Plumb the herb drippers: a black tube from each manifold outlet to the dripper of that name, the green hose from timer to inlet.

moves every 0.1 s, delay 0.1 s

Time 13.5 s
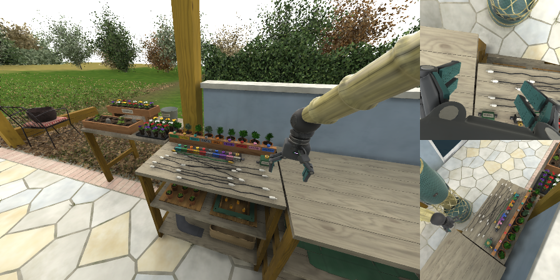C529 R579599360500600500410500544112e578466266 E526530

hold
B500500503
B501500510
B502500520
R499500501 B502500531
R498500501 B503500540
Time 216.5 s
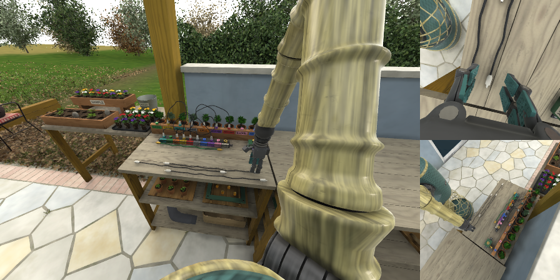C535 R561637388500600500515500599056e552470338 E464535

R500506500500499499466
R501518501500498500500
R502523501500498500500
R502519501
R500511500
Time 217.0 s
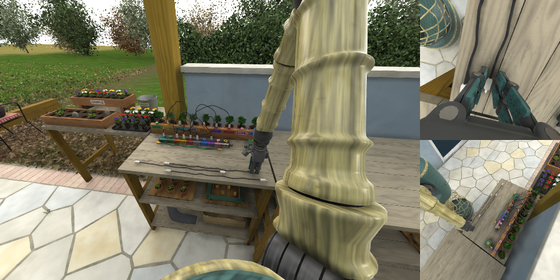C535 R561644388500600499512501599022e552474343 E464535

hold
hold
R500499499500500500490
hold
hold
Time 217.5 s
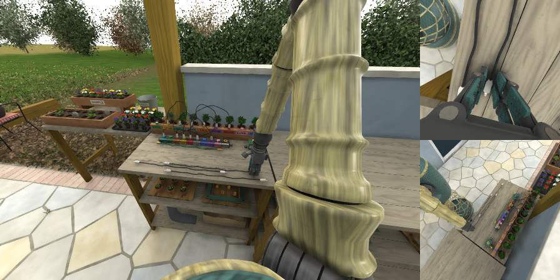C535 R561646388500600500512500599016e552476346 E464535

hold
R499498500
R494492501
R488487502
R484494502
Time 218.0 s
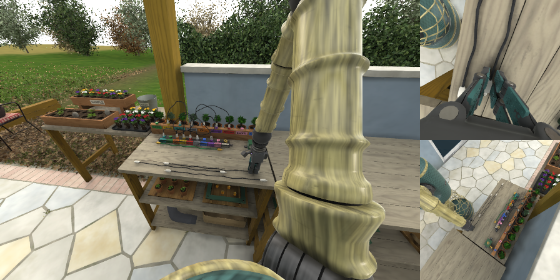C535 R558643389500600500512500599013e550474344 E464535

R483507502
R490516502
R497517501
R500510499
R500506499501500500493
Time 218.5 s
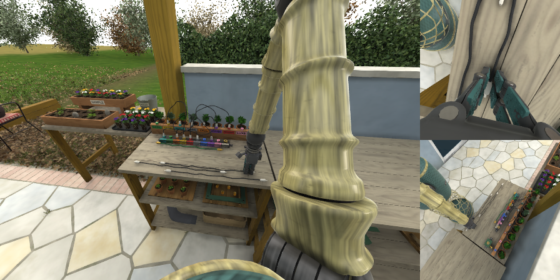C535 R554648390500600500512500599013e547477348 E464535

R500506499500500500493
R500506499499500500493
hold
hold
hold
R500493500501504502500
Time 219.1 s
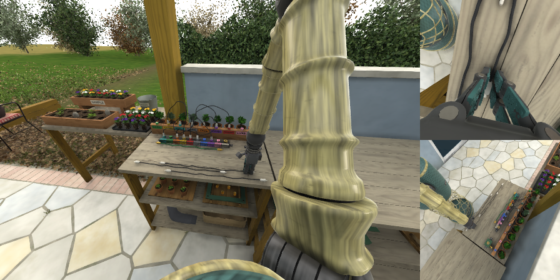C535 R554648390500600500512500599012e547478348 E464535

R500482501503508503500
R500479501506512504500
R499483502507515504500
R499487504508516504500
R500488507508516504500
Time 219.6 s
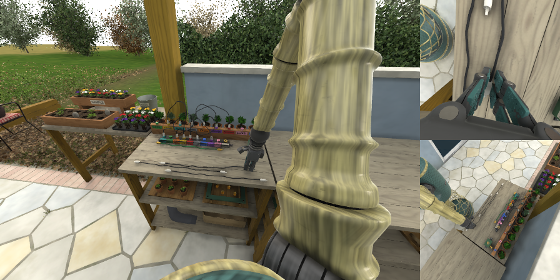C535 R554640391495600508529494595012e553472341 E464535

R500487508508516504500
R499488508509516504500
R498489511509516504500
R499490512509515504500
R499491513509515503500
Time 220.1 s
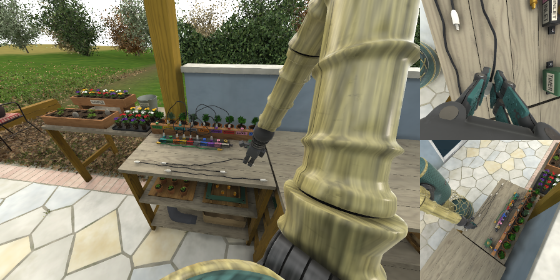C535 R554633396493596528561482577012e561468332 E464535

R499491514510516503500
R499490515511516502500
R500491515511515502500e504500498
R499491516511515502500e503501500
R498490516511515502500e505502502
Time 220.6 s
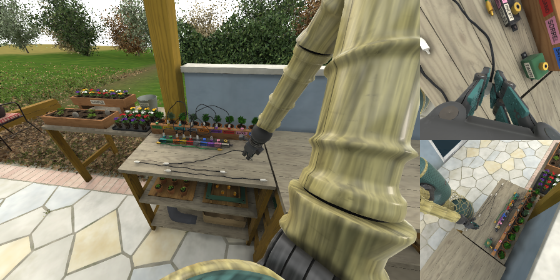C535 R554629403499589545580474554012e564467330 E464535

R499490516511514502500
R499490517512514501500
R500489518513514501500
R499488519514513501500
R499487520514512501500
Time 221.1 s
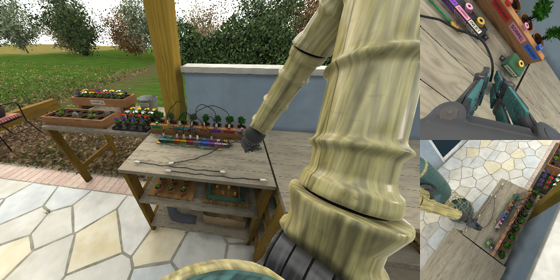C535 R553623413511577562592468524012e566469332 E464535

R499487521515511501500
R498487522516510501500e504511514
R499486522516509501500
R499488519513506501500
R499491515511504501500
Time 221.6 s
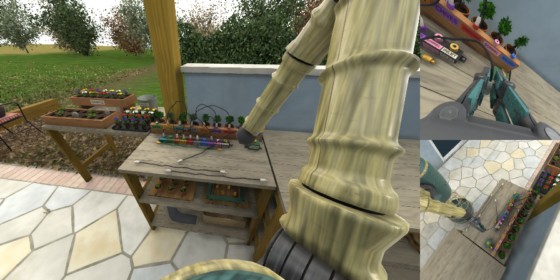C535 R553615426526556579594467493012e569475340 E464535

R499492512510503501500
R499492512509502501500
R499492513509501501500
R499493513509501501500
R500493513510500502500
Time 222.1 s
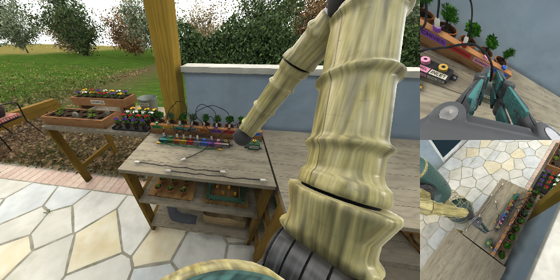C535 R553611433528543585594471483012e572478344 E464535

R500493513510500502500e507510510
R500494513509500502500
R499495514509499502500
R499495514509498502500
R501496513509498503500
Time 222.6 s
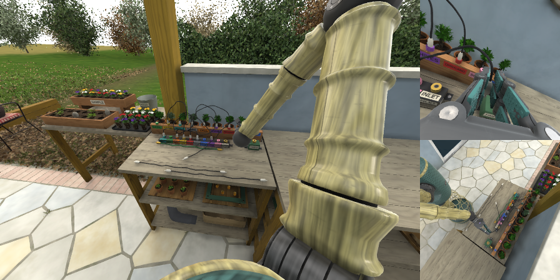C535 R553608441527527592595478479012e578486350 E464535

R501496513509498503500
R500497513509498504500
R500498512509497504500
R501499512508497504500e510514509
R502499513508497504500
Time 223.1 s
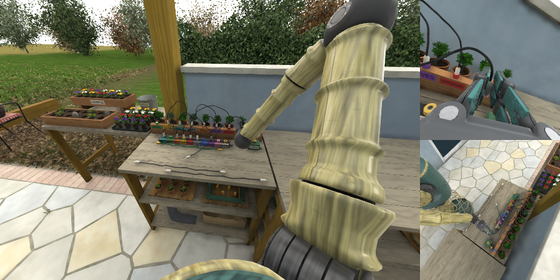C535 R553607449521514597597489480012e584494355 E464535

R501499513508497504500
R501499512508497504500
R502500515507497504500
R503500527505497503500
R504501537503498502500e502515510
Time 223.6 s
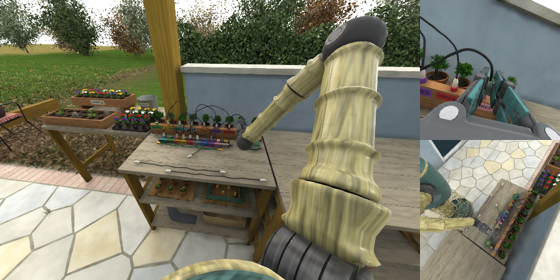C535 R554607456516502599599498484012e590501359 E464535

R504501530e498509508
R502500515
R500499504
hold
hold
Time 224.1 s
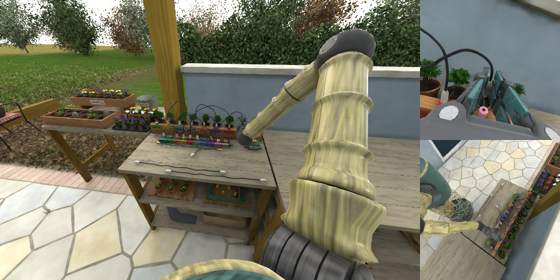C535 R556607469514500599599500486012e590506362 E464535

hold
hold
R499498499
R499498499
hold
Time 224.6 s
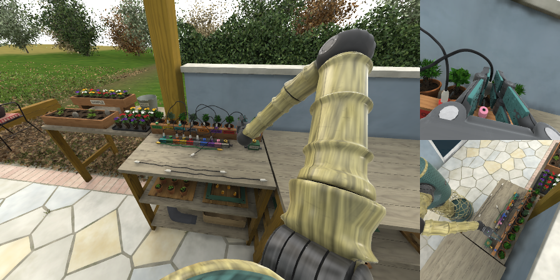C535 R556607469514500599599500486012e590506362 E464535

R499499499
hold
hold
hold
R504517498
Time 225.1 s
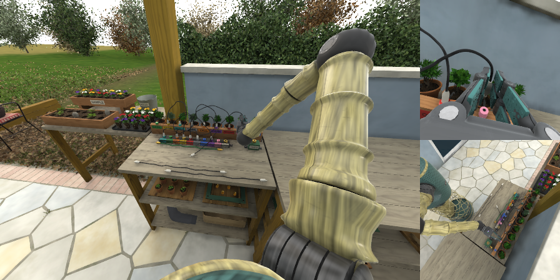C535 R556607468514500599599500486012e590506362 E464535

R508533497
R507528501
R504514506e510516505
R501504504e515513500
R501501501e516511498
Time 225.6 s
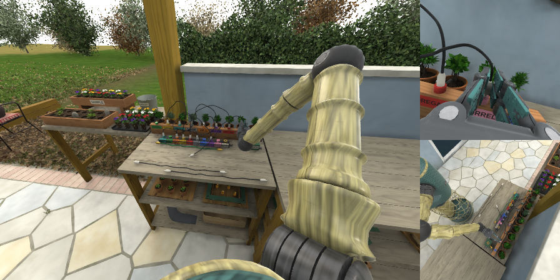C535 R558618469514500599599500486012e593515366 E464535

R499502502e509508500
R497503503
R499507502
R500510499
R500515499498500501500
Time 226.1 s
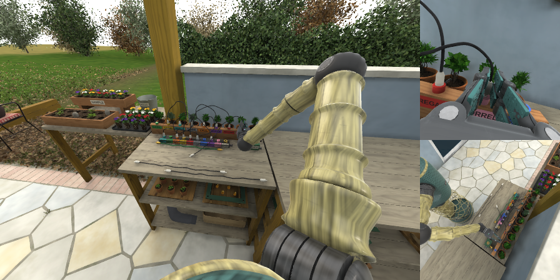C535 R558619471515499599599500485012e597519367 E464535

R500519500
R499519499499499500500e505515505
R499517499500499500500e512518502
R500513500495499501500e519511495
R500511502489499502500e515499491
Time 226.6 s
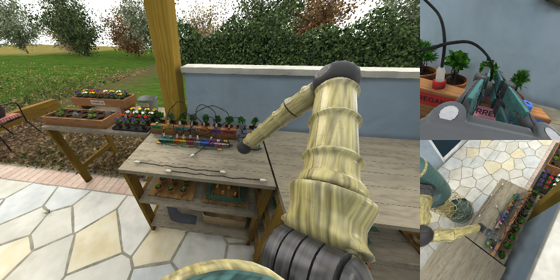C535 R558621471515494599599499485012e600525370 E464535

R499505501493500501500
R499499500499500500500
R499497499
R500497499
hold
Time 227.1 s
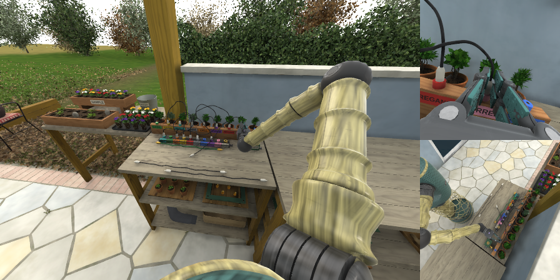C535 R558621470515501599599499485012e604524365 E464535

R499497499501500500500
hold
hold
R499497499501500500513
hold
hold
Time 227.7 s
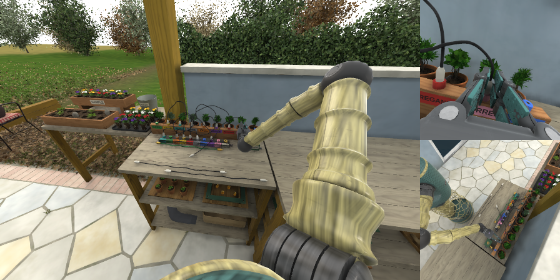C535 R558621470514501599599500486013e604524365 E464535

hold
R500501496
R497499477
R493496457e504490491
R492494447e503487490
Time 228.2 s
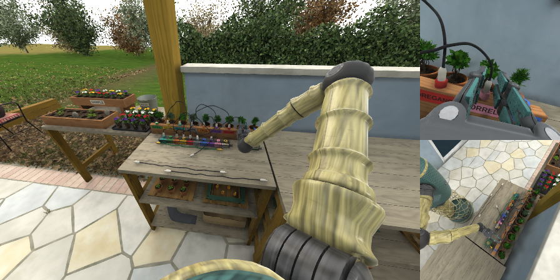C535 R557621463514500599599500486025e605522363 E464535

R491494447499501500531e504487489
R492494453495503504500e505486487
R494495459490506507500e508483483
R492495465487507509500e509483482
R487497470486508510500
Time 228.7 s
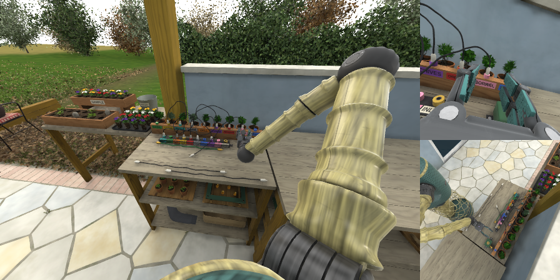C535 R554618440518509598598504481057e608514357 E464535

R477498477486508509500
R469501485486508509500
R467504494486508510500e492502508
R466506498486508510500e487502511
R465506499486507510500e485502512
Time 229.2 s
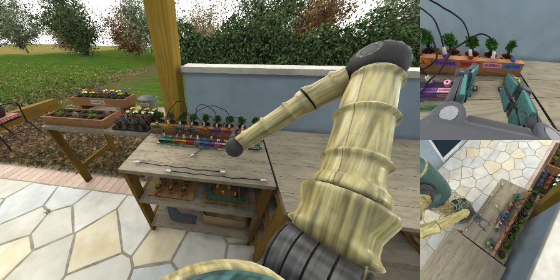C535 R541618429528538588592515464056e608512355 E464535

R465505499486507510500
R465504499486507510500
R465505499486507510500
R465505499486507510500
R465505498486507510500
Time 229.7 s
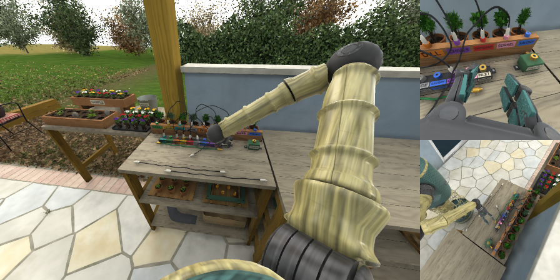C535 R522621429530565570582520447056e598513363 E464535

R465505498486507510500
R465504499486507510500
R465505499486507510500
R465505499486507510500
R466505499487507510500
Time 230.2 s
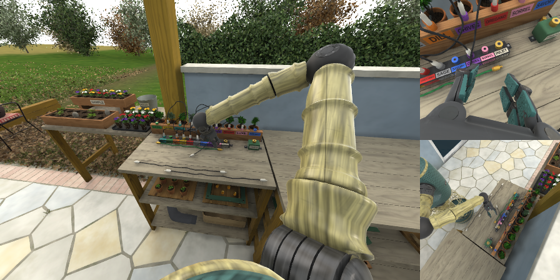C535 R502624428525586546570517430056e587514369 E464535

R466505498487508510500
R468506498486507510500
R470507499486507510500
R474509500487508510500
R476510500487507509500
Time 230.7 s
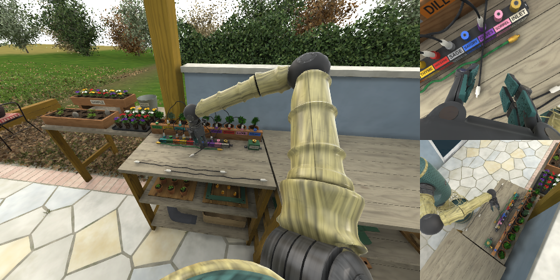C535 R482628427511598516554508416056e576522377 E464535

R476511499489506508500
R477512499492505506500
R486508500496502504500
hold
hold
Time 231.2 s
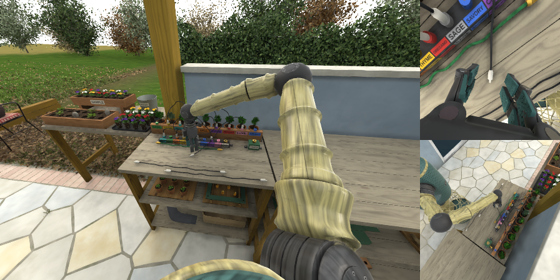C535 R472633427500600500547500412056e572527381 E464535

R501500499500500500500
R500502500500499500467
R501510501500493500500
R503519501500487500500
R503527501500486500500
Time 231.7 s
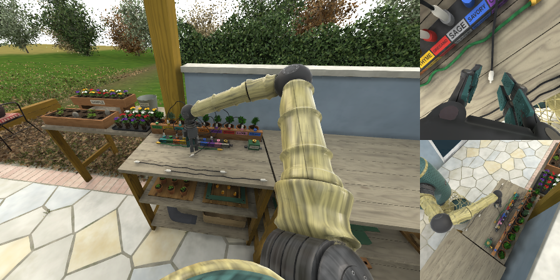C535 R472635427500600500551500414033e572528382 E464535

R502528501500488500500
R501522500500493500500
R500514500
R500506499
R500501499
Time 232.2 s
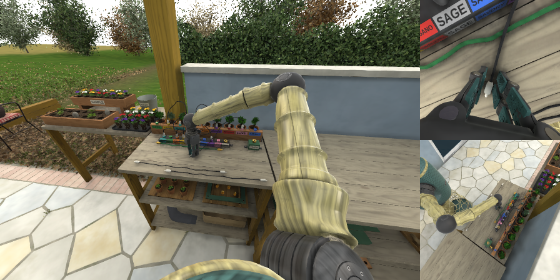C535 R473647428500600500565500424023e570535385 E464535

R500501500500500500477
hold
hold
hold
hold
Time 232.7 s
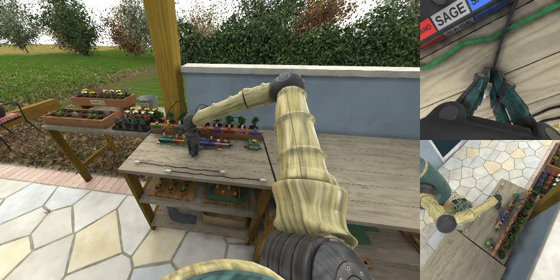C535 R473648428500600500565500424012e571535385 E464535

hold
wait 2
R500487500503499498500
R501475500507498496500
R503473500511496494500e498478492
R506480501514495492500e495478492
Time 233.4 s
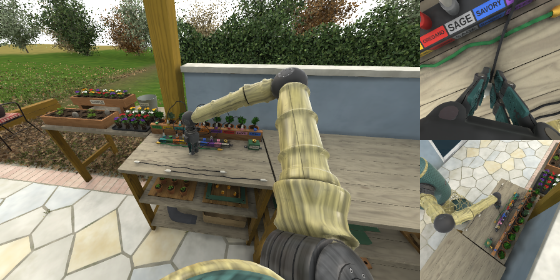C535 R474640428505599510568504427012e570528382 E464535

R508485503515494491500
R511487503515494491500
R513487503515494492500
R515489503515494492500
R517491504515494491500
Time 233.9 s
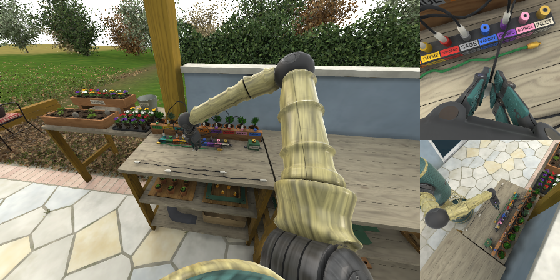C535 R480633430516592536576512436012e568519378 E464535

R518492505515494491500
R518492504515494491500
R518493504516494491500
R517493504516494492500
R517493504515494492500
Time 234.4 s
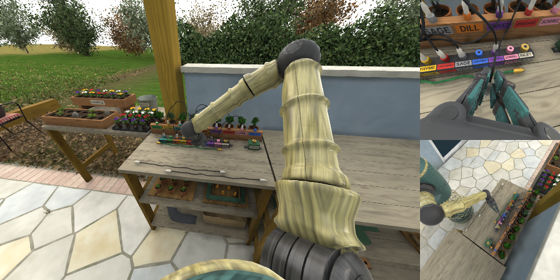C535 R490629432524574563585515450012e567511374 E464535

R518492504515494491500
R518492503515495491500
R517492504515495492500
R517493505515494492500
R517494505515494492500
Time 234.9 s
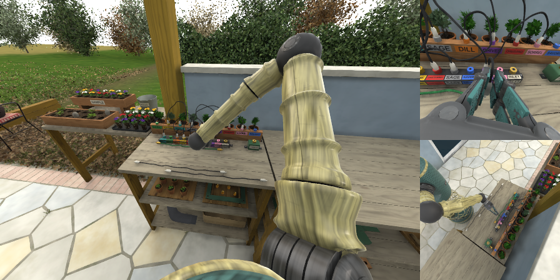C535 R501625435525546585593513466012e564507372 E464535

R516494507515494492500
R514494509516494491500
R513495511516495491500
R511496513515495492500e491510508
R509497515515494492500e504520511
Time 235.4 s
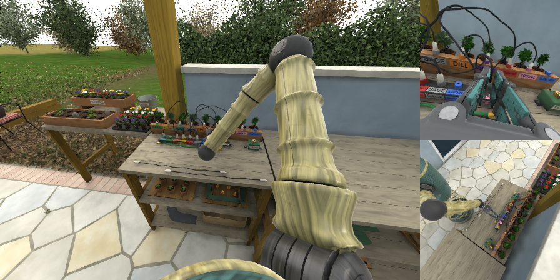C535 R508622440520519596597506478012e560509374 E464535

R509499522513495493500e505521511
R508502527510496495500e497514509
R504501521
R502500511502499499500
hold
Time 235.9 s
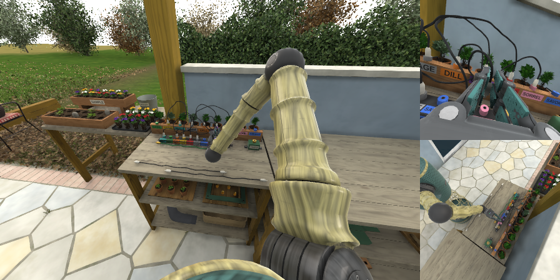C535 R512622451514500599599500486012e560516378 E464535

hold
hold
R499499500
hold
R500502500
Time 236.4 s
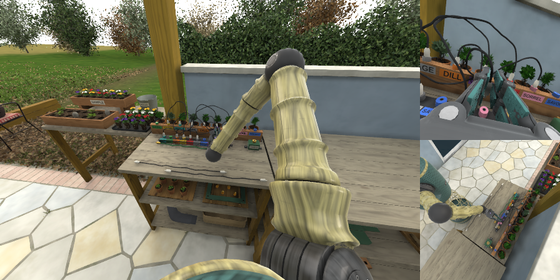C535 R512622452514500599599500486012e560517379 E464535

R504516499
R508529498
R506526502500500500500
R502514506e506515506
R502505505e514512503
